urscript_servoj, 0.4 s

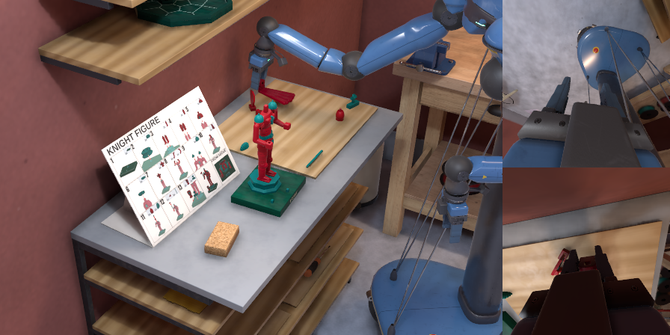R joints 25 44 68 -1 -103 9, 640 -487 939, 13 -9 -99, -57 -82 0, 33. L joints 1 -49 144 0 -99 -1, 134 216 811, -7 0 -100, 0 -100 0, 58. Torso joints 645. Base. Camera 847 1809 2170, -7 -82 -57, -100 8 1
servoj([0.4425, 0.7733, 1.1841, -0.0256, -1.8025, 0.1548]) # right
rq_move(165) # right
servoj([0.0148, -0.8615, 2.5135, 0.0001, -1.7194, -0.0182]) # left
rq_move(97) # left
set_torso([0.645])
set_base([0.000, 0.000, 0.0000])

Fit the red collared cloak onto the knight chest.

servoj([0.4072, 0.5690, 1.7368, -0.0822, -1.8708, 0.1561]) # right
rq_move(255) # right
set_base([0.000, 0.000, 0.0002])
